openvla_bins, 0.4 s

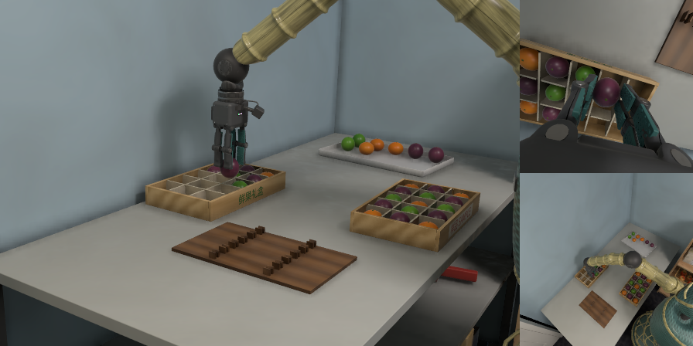R -75 -36 1623, -3 96 28, -55 22 -81, 42. Base. Camera 1321, 3 -96 -28

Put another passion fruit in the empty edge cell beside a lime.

119 137 125 128 128 128 89 128 128 128
